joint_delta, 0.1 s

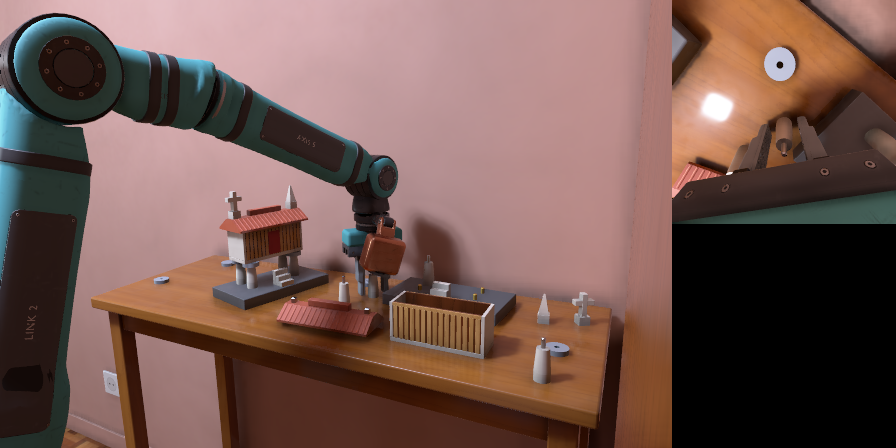R joints -37 9 104 0 67 117, 591 396 19, 0 0 -100, 98 18 0, 38. Camera 448 -567 349, 7 98 -20, 100 -8 -4

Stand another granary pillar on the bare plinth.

R500500500500500500462
